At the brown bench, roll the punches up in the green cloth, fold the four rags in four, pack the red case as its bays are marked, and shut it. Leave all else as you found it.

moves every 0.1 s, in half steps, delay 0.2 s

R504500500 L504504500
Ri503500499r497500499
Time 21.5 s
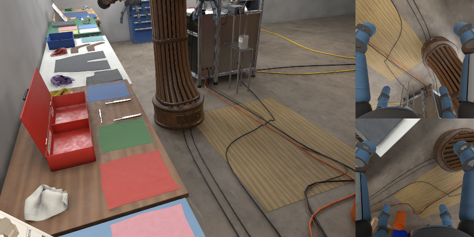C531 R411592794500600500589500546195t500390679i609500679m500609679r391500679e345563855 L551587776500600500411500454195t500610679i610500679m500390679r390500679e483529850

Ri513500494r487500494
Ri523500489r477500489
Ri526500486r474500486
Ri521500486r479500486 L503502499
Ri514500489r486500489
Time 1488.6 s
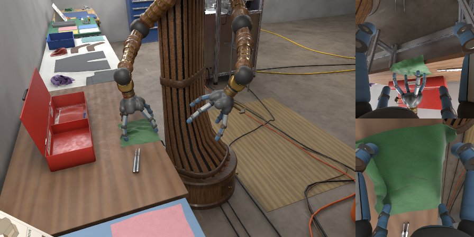C531 R443679539516599504584488447190t500396679i605500679m500605679r395500679e443577634 L527663521443582507549540422195t500609679i610500679m500390679r390500679e582573615

R482504496r501498500
R484504498
hold
R495502502
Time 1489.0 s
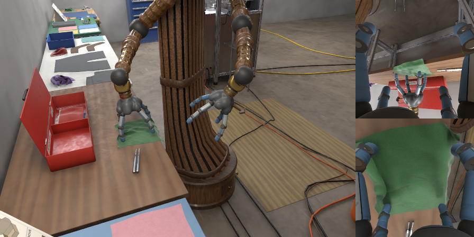C531 R440679537516599504584489446191t500395679i605500679m500605679r395500679e442577633 L527663521443582507549540422195t500609679i610500679m500390679r390500679e582573615

hold
hold
hold
Rt500500499
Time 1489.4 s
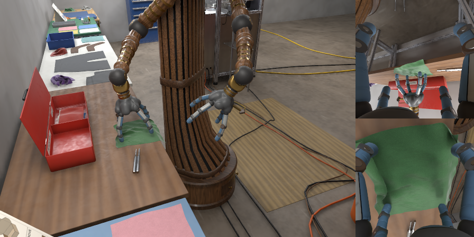C531 R438679537516599504584489446191t500395679i605500679m500605679r395500679e442576632 L527663521443582507549540422195t500609679i610500679m500390679r390500679e582573615

Rt500501499
hold
hold
hold
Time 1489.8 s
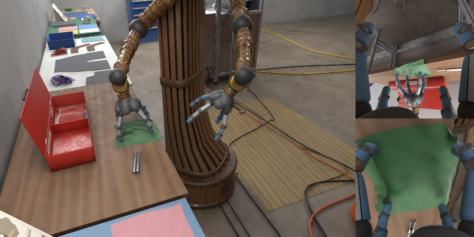C531 R438679537516599503584488447191t500395678i605500679m500605679r396500679e442576633 L527663521443582507549540422195t500609679i610500679m500390679r390500679e582573615

R501490503
R501476503t500500501r500499501
R499468504501502498500r500501500
R497468501500502500500t500503500i496500500m500497500r503501500
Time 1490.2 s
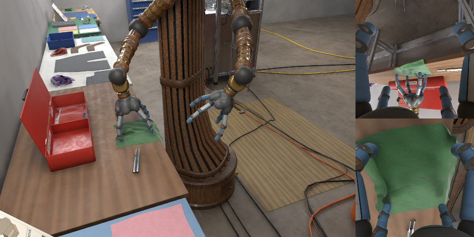C531 R439678537516599504584488446190t500395678i605500679m500605679r395499679e442576633 L527663521443582507549540422195t500609679i610500679m500390679r390500679e582573615

R485472488499502508500t500509500i491500500m500491500r509501499
R470478476497504518500t500512500i487500500m500488500r511501500
R464480470496504522500t500509500i488500500m500488500r511500500
R466480470494504521500t500506500i488500500m500488500r512500500
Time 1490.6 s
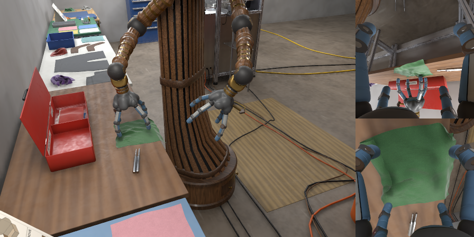C531 R436671535512599503583491445177t500402679i598500679m500599679r402500679e440574633 L527663521443582507549540422195t500609679i610500679m500390679r390500679e582573615

R478486483495504513500t500504500i487500500m500488500r512500500
R493494497t500505500i487500500m500488500r512500500
Rt500507500i487500500m500488500r512500500
Rt500509500i495500500m500488500r512500500
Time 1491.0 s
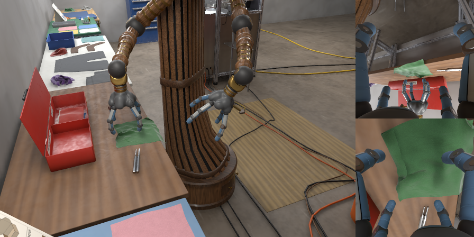C531 R430668530500600500582500443153t500411679i582500679m500584679r416500679e438573631 L527663521443582507549540422195t500609679i610500679m500390679r390500679e582573615

Rt500509500i495500500m500495500r505500500
Rt500509500i496500500m500495500r505500500
Rt500509500
Rt500499500i497500500m500496500r504500500
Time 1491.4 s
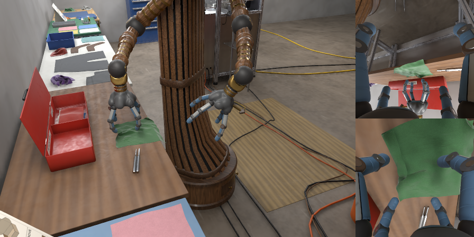C531 R429668530500600500582500443132t500421679i573500679m500572679r428500679e439573631 L527663521443582507549540422195t500609679i610500679m500390679r390500679e582573615

Rt500505500i487500499m500488499r512500499
R503498497500498500500i499500500m499500500r501500500e504510489
R512490473500486500500t500508500i494500500m500494500r506500500e511528470
R523480444500476500500t500502500i506500501m500506501r494500501e503526446
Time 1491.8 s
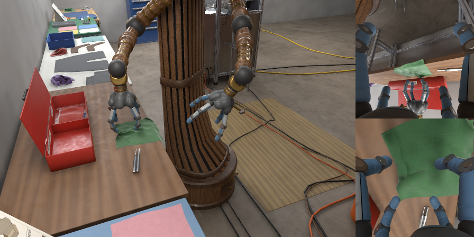C531 R430668530500600500582500443118t500427679i565500678m500564678r435500678e439573631 L527663521443582507549540422195t500609679i610500679m500390679r390500679e582573615

R528476430500470500500m500504500r495500500e484508430
R527476427499470502500r495500500e472494426
R526478431499470502500t500499500e472490426
R526478431500470500500e475490424
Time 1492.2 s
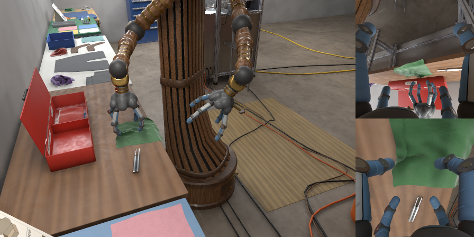C531 R434665517500600500591500459118t500431679i569500679m500568679r431500679e438577622 L527663521443582507549540422195t500609679i610500679m500390679r390500679e582573615

R529486423500468500500
R530498413498466499500
R530504409498466499500
R532506408498468499500
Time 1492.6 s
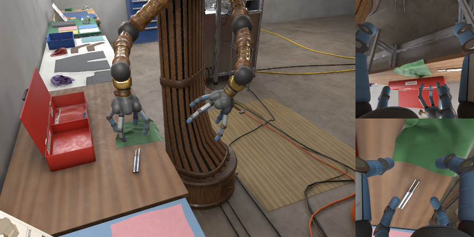C531 R440661501500600501598500482119t500430679i570500679m500569679r431500679e433574606 L527663521443582507549540422195t500609679i610500679m500390679r390500679e583573615

R532504409497468501500
R529502417497470501500e515500409
R517500449497480501500e518510445
hold
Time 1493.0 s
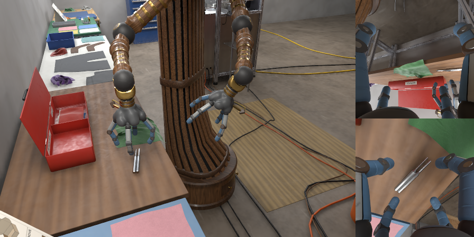C531 R447663480500600501600500507119t500430679i570500679m500569679r431500679e431572583 L527663521443582507549540422195t500609679i610500679m500390679r390500679e583573615

hold
hold
hold
hold
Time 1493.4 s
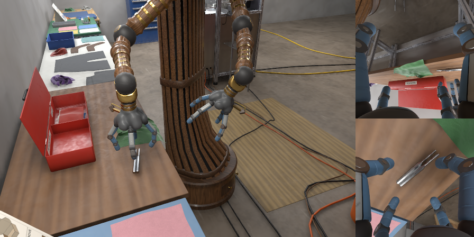C531 R448663475500600500599500513119t500430679i570500679m500569679r430500679e433573577 L527663521443582507548540422195t500609679i610500679m500390679r390500679e583574615

hold
R499500502
hold
hold
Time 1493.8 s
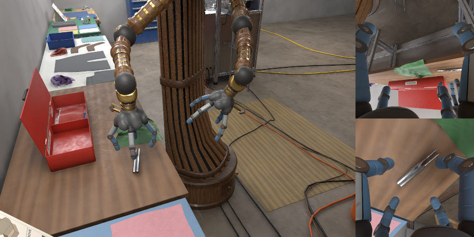C531 R448663475500600500599500513119t500430679i570500679m500569679r430500679e433573577 L527663521443582507549540422195t500609679i610500679m500390679r390500679e583573615

hold
Rt500498501i504500500m500502501r496500501
Rt500489502i524500501m500512502r482500501
Rt500474502i539500498m500520502r451500495
Rt500468500i558500486m500532500r439500485
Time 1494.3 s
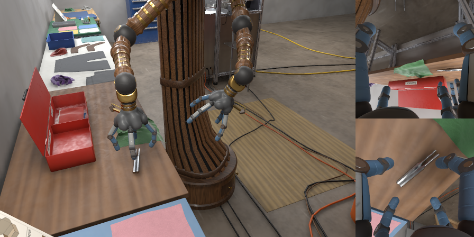C531 R448663475500600500599500513123t500429680i572500679m500571679r428500680e433573577 L527663521443582507549540422195t500609679i610500679m500390679r390500679e583573615

Rt500473498i546500484m500524499r452500482
Rt500487498i531500484m500519497r476500487
Rt500494498i517500488m500509498r488500492
Rt500496499i510500492r492500494
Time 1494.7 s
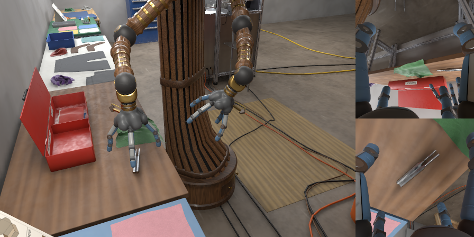C531 R448663475500600500599500513189t500394680i633500668m500603680r366500666e433573577 L527663521443582507548540422195t500609679i610500679m500390679r390500679e583573615

Rt500497499r493500495
Rt500501500
R499498502t500510500m500494500
Rt500514500m500488500
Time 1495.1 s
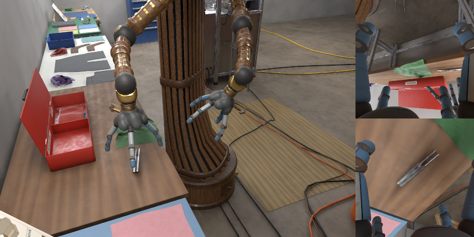C531 R448663475500600500599500513195t500389679i645500658m500609679r355500659e433573577 L527663521443582507548540422195t500609679i610500679m500390679r390500679e583573615

R500500500t500511500m500488500
Rt500508500m500489500
R500500500500502500500t500505500m500488500
Rt500505500m500488500
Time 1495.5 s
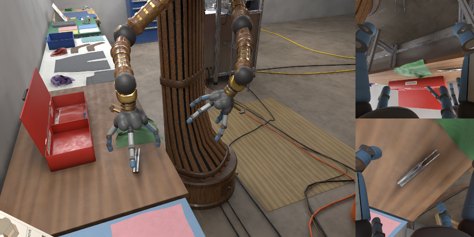C531 R448664475500600500599500513174t500403679i646500658m500597679r354500658e433573577 L527663521443582507549540422195t500609679i610500679m500390679r390500679e583573615

R499500502t500506500m500488500
R499500502t500507500m500488500
R500500500t500508500m500488500
R500500500t500508500m500488500
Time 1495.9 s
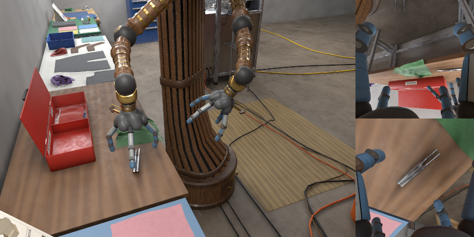C531 R448664475500600500599500512152t500411679i646500658m500582679r354500658e433573577 L527663521443582507548540422195t500609679i610500679m500390679r390500679e583573615

R500500500t500508500m500488500
Rt500508500m500488500
R500500500500502500500t500508500m500488500
Rt500508500m500495500
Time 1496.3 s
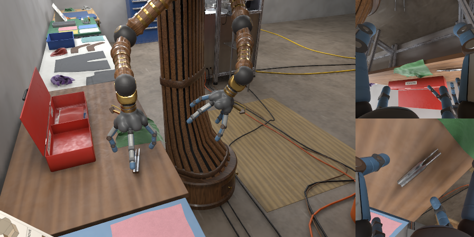C531 R448664474500600500599500512127t500421679i646500658m500568679r354500658e434573576 L527663521443582507548540422195t500609679i610500679m500390679r390500679e583573615

R499500502t500510500m500495500
R499500502t500512500m500495500
R500500500t500512500m500495500
Rt500512500m500496500
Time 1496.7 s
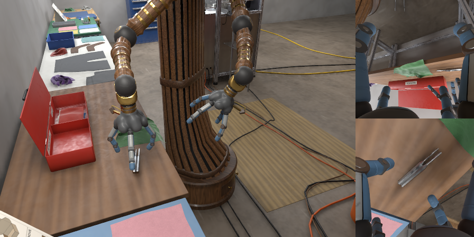C531 R448665474500600500599500511107t500433679i646500658m500559679r354500658e434573575 L527663521443582507548540422195t500609679i610500679m500390679r390500679e583573615

R499500502t500503499i499500501m500492498r501500501
R499500502498502499500t500502500i500500499m500498500r500500499
R500500500t500505500m500497500r500500499
Rt500504500i501500499r499500499
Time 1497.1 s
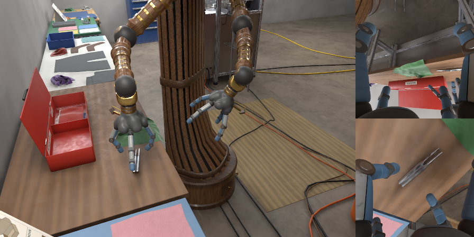C531 R448665473500600500599500511088t500444679i645500658m500552678r354500658e434574575 L527663521443582507548540422195t500609679i610500679m500390679r390500679e583573615

R500500500t500505500m500496500
Rt500502500m500497500r500500501
R499500502t500506499i496500504m500492498r504500504
R497500501t500504500i500501500m500497500r501500501
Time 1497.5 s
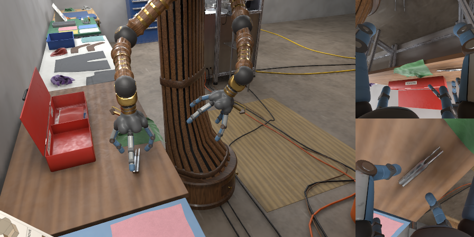C531 R449666473500600500599500510081t500449679i646500657m500550679r353500657e434574575 L527663521443582507548540422195t500609679i610500679m500390679r390500679e583573615

R500500500500502500500t500504499i500500499m500497499
R500500500t500501500i500500499m500495499
R500500500t500506499i499500501m500488494r501500501
R500500500t500503499i504500496m500498499r498500498
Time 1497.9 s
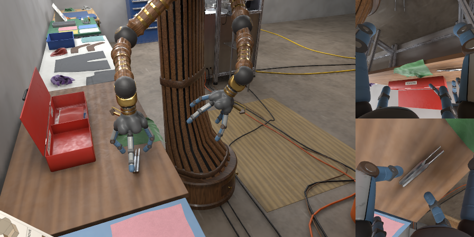C531 R448666472500600500600500509071t500454678i643500660m500545678r356500660e435574574 L527663521443582507549540422195t500609679i610500679m500390679r390500679e583573615

Rt500506498i503500497m500496499r499500499
R500500500t500501496i505500496m500505500r497500497
Rt500501500i504500497m500498498r498500498
R500500500t500498498i505500495m500503498r497500497
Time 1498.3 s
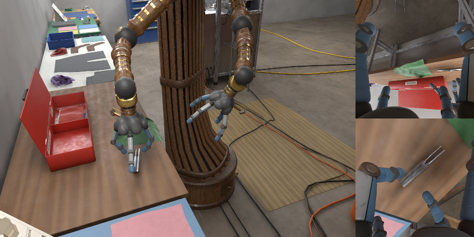C531 R448666472500600500600500509060t500459676i641500662m500538675r357500661e435574574 L527663521443582507548540422195t500609679i610500679m500390679r390500679e583573615

R500500500500502500500t500502494m500498494
Rt500503494
Rt500503495m500500498
Rt500503499i499500501m500496498r497500497
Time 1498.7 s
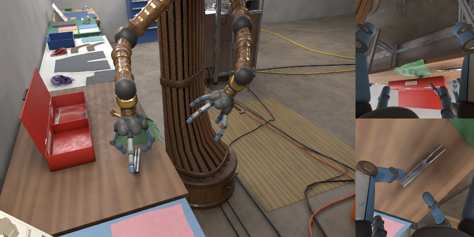C531 R449667471500600500600500509060t500459673i644500659m500539672r358500661e435574573 L527663521443582507548540422195t500609679i610500679m500390679r390500679e583573615

Rt500500499i501500500m500500499r496500496
Rt500500501i500500501m500498499r496500496
Rt500499499i501500500m500501499r497500497
R499498502t500500499m500501500
Rt500502497m500499498r495500495
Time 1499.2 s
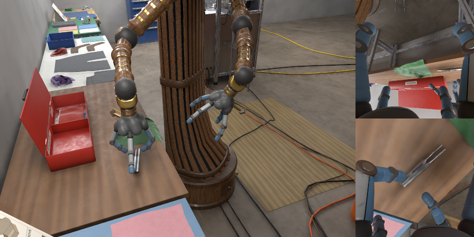C531 R449667471500600500600500508054t500463669i646500657m500536668r359500662e435574573 L527663521443582507548540422195t500609679i610500679m500390679r390500679e583573615

R499500502t500503498i499500500m500498499r495500495
R499500502t500501498i501500500m500499497r494500495
R500500500t500502498m500499499
Rt500503499i497500503m500494498r497500498
R500500500t500503498i501500500m500497498r497500497
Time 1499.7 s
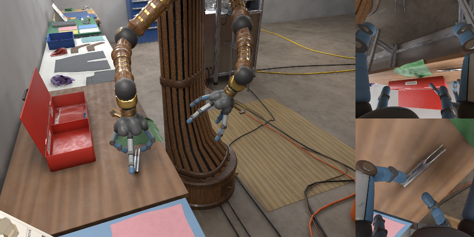C531 R449667471500600500600500508051t500465666i645500658m500535666r359500662e435574573 L527663521443582507548540422195t500609679i610500679m500390679r390500679e583573615

R500500500500502500500t500501500i499500501m500497498r499500499
Rt500499499i502500499r498500498
R499500502t500501500m500498499
R499506502t500502499i498500502m500493497r502500502
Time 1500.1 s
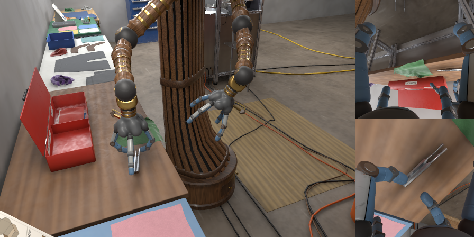C531 R449668470500600500600500508044t500467664i645500658m500531663r355500658e436574572 L527663521443582507549540422195t500609679i610500679m500390679r390500679e583573615

R499510502t500506497i494500505m500489494r508500506
R499512502t500500499i501500499m500501500r499500499
R499512502t500501500r497500497
R500512504t500499501
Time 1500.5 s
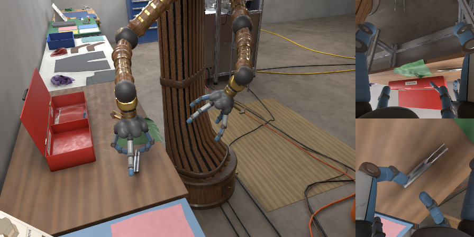C531 R449669470500600500600500507036t500470663i643500660m500525660r357500660e436575572 L527663521443582507548540422195t500609679i610500679m500390679r390500679e583573615

R500512504m500503502
R499512502
R499512502
R499514504
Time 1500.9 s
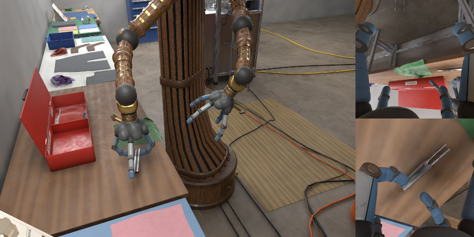C531 R449672470500600500600500507040t500470663i646500658m500529662r354500657e437576571 L527663521443582507548540422195t500609679i610500679m500390679r390500679e583573615

R499514504
R499512504
R499512504
R499512502
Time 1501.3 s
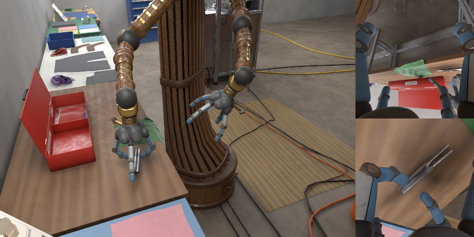C531 R449676470500600500600500507041t500470663i646500658m500530663r354500657e438577570 L527663521443582507549540422195t500609679i610500679m500390679r390500679e583573615

R501512503
R501510503
R500510504
R499510504
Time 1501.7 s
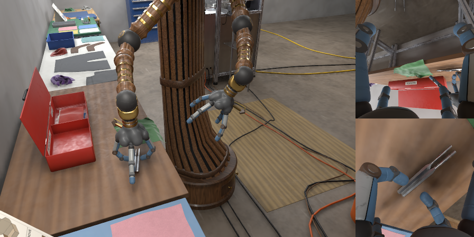C531 R449679470500600500600500507041t500470663i646500658m500530663r354500657e439578570 L527663521443582507549540422195t500609679i610500679m500390679r390500679e583573615

R499510502
R499510502
R501510503
R501508503
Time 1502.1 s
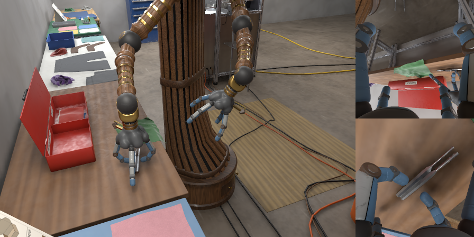C531 R449682470500600500600500507041t500470663i646500658m500530663r354500657e440578569 L527663521443582507549540422195t500609679i610500679m500390679r390500679e583573615

R499508502
R499506504
R499502504
hold
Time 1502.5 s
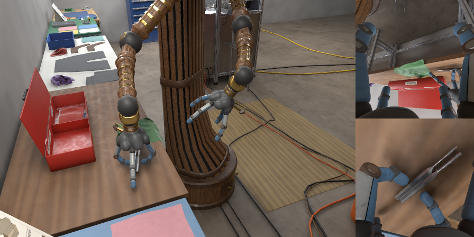C531 R449684470500600500600500507041t500470663i646500658m500530663r354500657e441579569 L527663521443582507549540422195t500609679i610500679m500390679r390500679e583573615

R499500502
R499500502
hold
hold
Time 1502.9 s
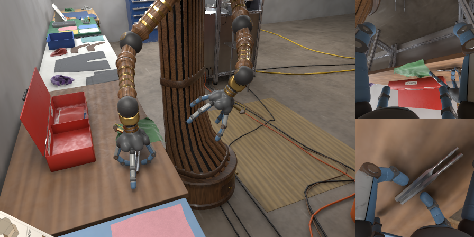C531 R449685470500600500600500507041t500470663i646500658m500530663r354500657e441579569 L527663521443582507548540422195t500609679i610500679m500390679r390500679e583573615

hold
hold
R499496504
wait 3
R501500503
R501502503t500503500m500497500
Rt500505500m500495500
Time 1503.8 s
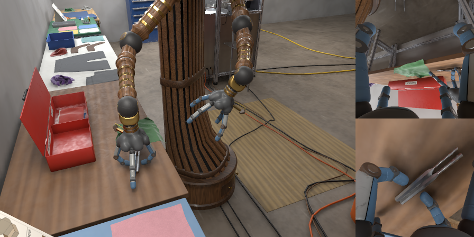C531 R449685470500600500600500507041t500470663i646500658m500530663r354500657e441579569 L527663521443582507548540422195t500609679i610500679m500390679r390500679e583573615

Rt500505500m500495500
Rt500505500m500495500
Rt500505500m500495500
Rt500505500m500495500
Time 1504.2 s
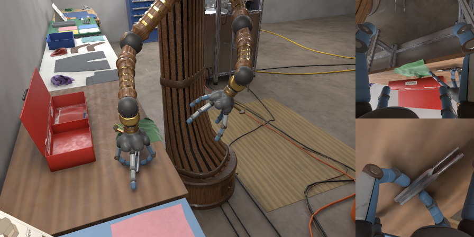C531 R449685470500600500600500507032t500474663i646500658m500526663r354500657e441579569 L527663521443582507548540422195t500609679i610500679m500390679r390500679e583573615

Rt500502500m500498500
Rt500501498i499500501m500497497r501500501
Rt500503497i495500504m500493495r506500505
Rt500505496i493500506m500491494r508500506
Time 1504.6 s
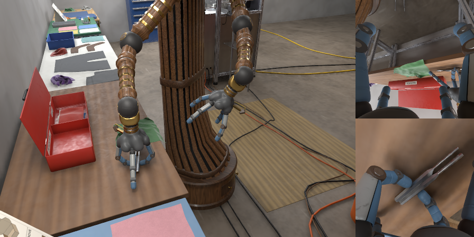C531 R449685470500600500600500507025t500478664i646500658m500523664r354500657e441579569 L527663521443582507548540422195t500609679i610500679m500390679r390500679e583573615

Ri492500506m500492495r508500506
Rt500505497i492500506r508500506
Ri492500506r508500506
Ri492500505r508500505
